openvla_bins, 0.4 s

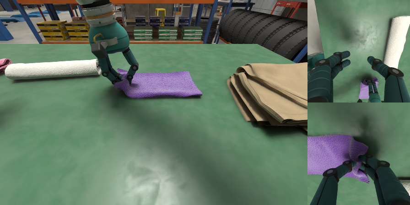R -91 -69 357, 11 69 72, -99 12 4, 1, tips 0 -13 146, 12 6 147, -12 3 147. L -344 -96 189, 3 72 69, -5 -69 72, 41, tips 0 30 146, 12 -28 147, -12 -28 146. Base. Head 0 43. Camera 1039, 0 -73 -68

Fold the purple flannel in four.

141 115 115 129 110 147 0 128 128 129 128 128 128 128 128 128 128 128 128 128 128 128 82 128 128 128 128 128 128 128 128 128 128 128 128 128 128
